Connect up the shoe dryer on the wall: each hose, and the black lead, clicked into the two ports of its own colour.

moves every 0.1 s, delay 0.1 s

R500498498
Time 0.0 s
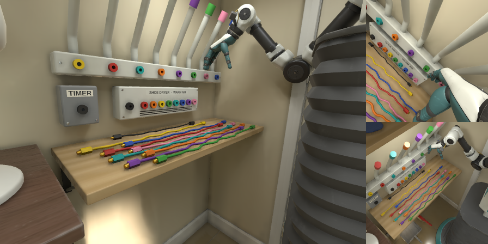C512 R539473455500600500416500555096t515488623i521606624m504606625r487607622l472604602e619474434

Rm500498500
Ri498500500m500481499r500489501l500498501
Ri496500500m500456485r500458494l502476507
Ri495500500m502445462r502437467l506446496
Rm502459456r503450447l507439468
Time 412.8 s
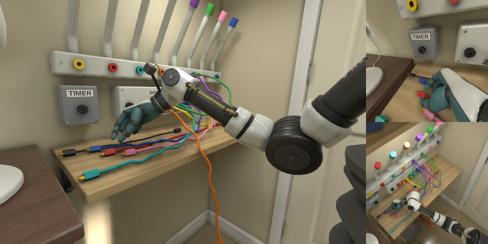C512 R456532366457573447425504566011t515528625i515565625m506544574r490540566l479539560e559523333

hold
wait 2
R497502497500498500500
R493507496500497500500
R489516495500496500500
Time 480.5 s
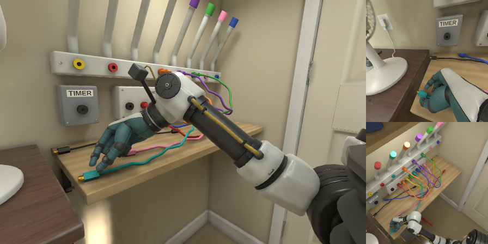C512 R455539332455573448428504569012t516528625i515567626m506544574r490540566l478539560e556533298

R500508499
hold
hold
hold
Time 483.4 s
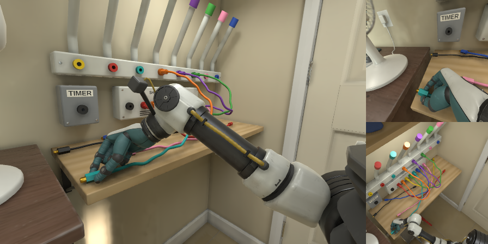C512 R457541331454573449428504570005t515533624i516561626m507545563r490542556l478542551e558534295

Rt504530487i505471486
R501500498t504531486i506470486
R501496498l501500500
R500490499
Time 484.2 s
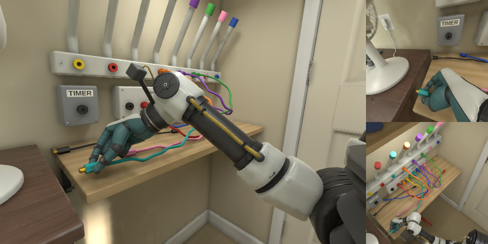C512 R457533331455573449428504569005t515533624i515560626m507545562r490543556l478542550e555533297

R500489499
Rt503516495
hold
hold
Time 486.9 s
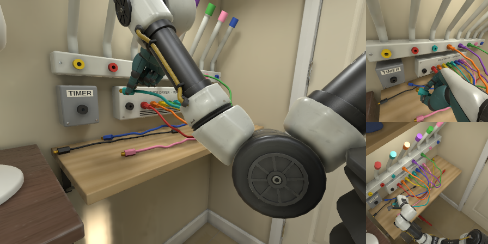C512 R467495370450585518510485598004t517533625i516560625m507545562r490544555l478542550e528518302

R507477529507521496500
R507478530506521496500
R507478533506521497500
R505479536507521497500
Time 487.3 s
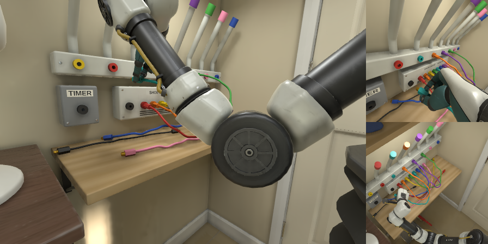C512 R470488382462585537535477591004t518533625i515560626m507545562r490544555l478542550e523512310

R503480539507521497500
R499483541506520496500t501522492
R495486541505518497500
R492491532504513498500
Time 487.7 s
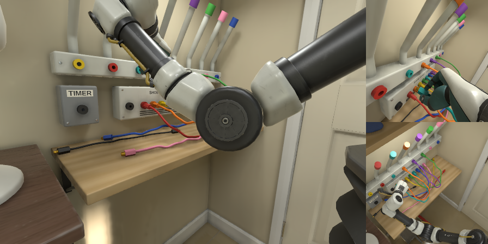C512 R471482396475583550554469579004t518533625i515560626m507545562r490544555l478542550e519502321

R492495521503508499500t502526489i505475489
R495498509t502530486i506471486
R498498503t501523491i504478491
Rt501522492i504480492
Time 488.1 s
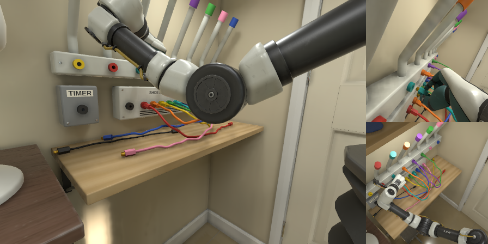C512 R469481405482582554561466572004t517534624i515560626m507545562r490544555l478542550e517497324

hold
Rt500522492
hold
hold
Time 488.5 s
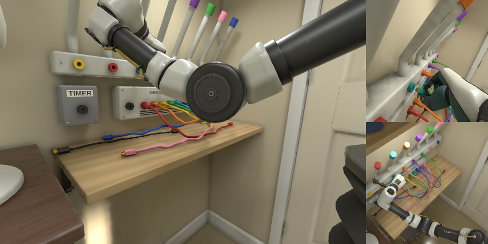C512 R469481405482582554560466572004t515534624i518560626m507545562r490544555l478542550e517497324

hold
Rt504522492
hold
R501497498
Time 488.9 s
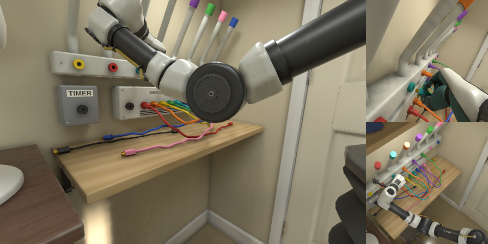C512 R469481405482582554560466572004t515534624i518560626m507545562r490544555l478542550e517497324

hold
hold
Rt505522492
hold
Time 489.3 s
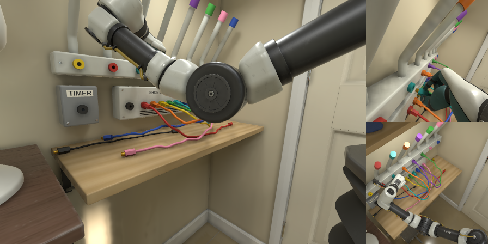C512 R469481405482582554560466572004t516533624i518560626m507545562r490544555l478542550e517497324

hold
hold
hold
hold
R500499501499501499500
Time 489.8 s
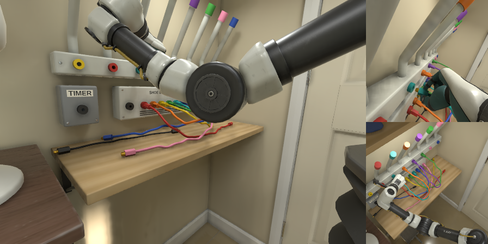C512 R469481405482582554560466572004t516533624i518560626m507545562r490544555l478542550e517497324

R499500503498501499500
R498500504498501499500
R498500504498500499500t505523491
R498499503
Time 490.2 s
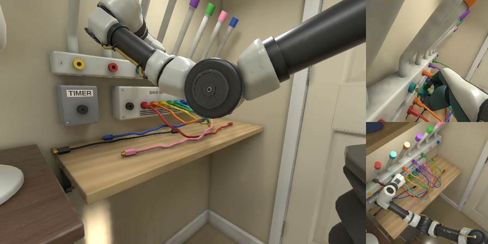C512 R468482407483584552561467572004t517533624i518560626m507545562r490544555l478542550e516495326

R497498502
R496497502
R495497502t505525490i502478491
R495498502t506529487i503473488
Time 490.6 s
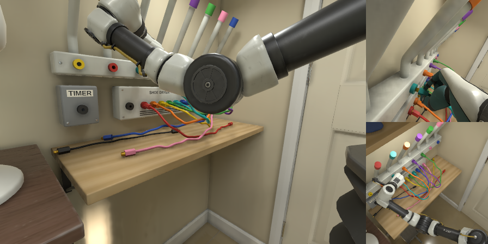C512 R467481407483584552561467572004t516534624i520560626m507545562r490544555l478542550e515493326

Rt506527488i500474488
Rt506528488i499472487
Rt508532485i504470485
Rt509536482i506467483
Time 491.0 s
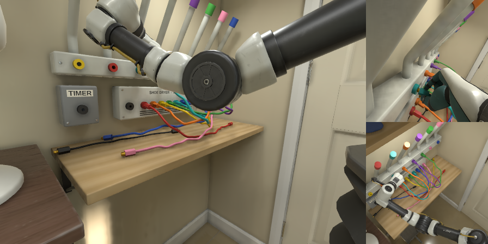C512 R466482408483584552561467572003t515534624i516560626m507545562r490544555l478542550e515492326

Rt510540478i508464480
Rt510543475i509460476
R500498499502503502500t509538480i508465481
R499497498505509505500t508534483i506468484
R498497498506513507500t508531486i506471487
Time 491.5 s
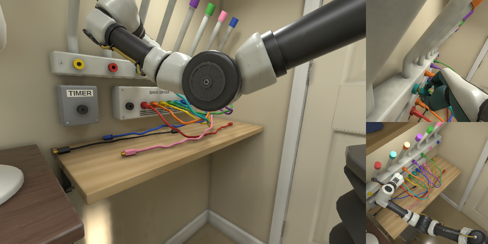C512 R466482408483582554564467569003t515534624i516560626m507545562r490544555l478542550e515492326

R498497498506513506500t508529487i505473488
R498496499506512505500t508528488i504474489
R499496499506511505500t509527489i505475490
R499496499505509504500t509526489
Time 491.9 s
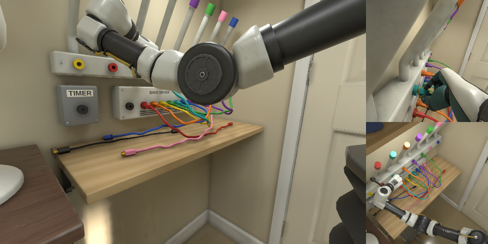C512 R465481407488577563577467555003t513534624i515560626m507545562r490544555l478542550e513489325

R499496499503505503500t510525490i503476490
Rt511525490i504477491
hold
Rt512525490i504478491
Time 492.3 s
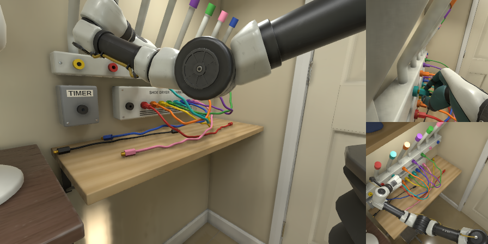C512 R465481407488576564579468552003t513534624i515560626m507545562r490544555l478542550e512488325

R500496500t512530487i505473488m500500501r500500501l501500501
R498496501502501499500t513543474i508459474r500499501
R494497502503502499500t514549467i509452465
R492497502501503502500t515550465
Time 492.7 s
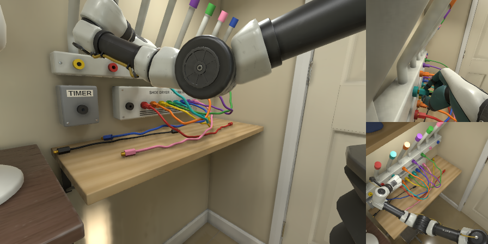C512 R465481407490575565579466551002t512536623i516561626m507545563r490543556l478542551e511487325

R491497503498504505500t516548466
R490497503499504504500t516545469i514448464r500501499
R489498502502503501500t517541472i515445462
R490498502t518537474
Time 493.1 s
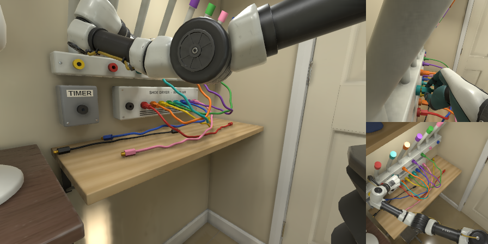C512 R462482408491575565583469546000t510546620i514569626m507545563r490543556l478542551e509480325

R494497502502500500500
Rt511536474i514440463
hold
hold
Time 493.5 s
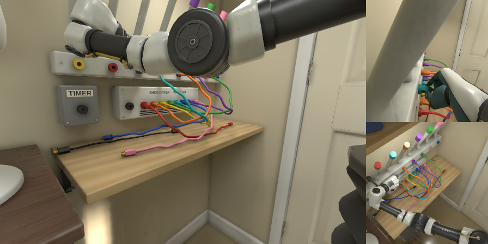C512 R461482408492575566583469545000t508548619i514572626m507545563r490543556l478542551e508479325

Rt514534476
R500496500t513531479i513441466
R503496500501498500500t513529481i513442468
R507496499500496499500t512528482i512443470
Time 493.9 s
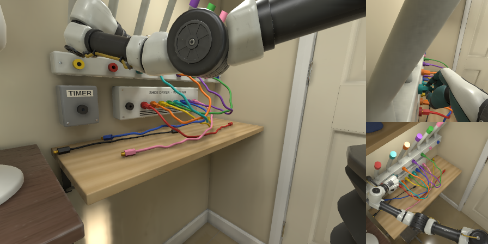C512 R461482408491574566583469546000t509548620i514572626m507545563r490543556l478542551e509480325

R510497498500495499500t512528483i512445472
R512497497499495499500i511446473
R513497496499495498500t510529482i510448474
R512497496499496498500i509450475
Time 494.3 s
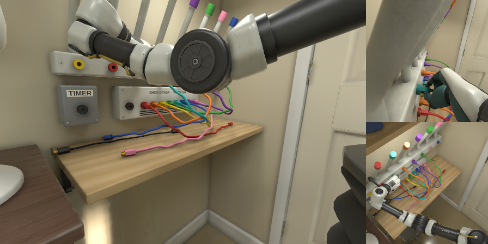C512 R463482407488576564579468553000t513542622i516567626m507545563r490543556l478542551e511487325

Ri508453476
Ri507455477
Ri507457478
hold
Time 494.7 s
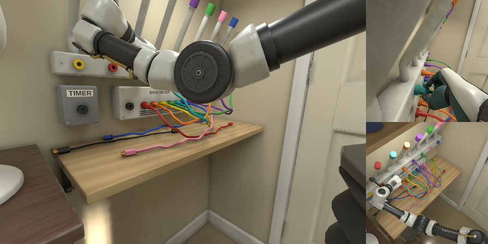C512 R464482407487576564578468554000t514539623i517564626m507545563r490543556l478542551e512489325

hold
R504497497
R502497498
R501497498
R500497499
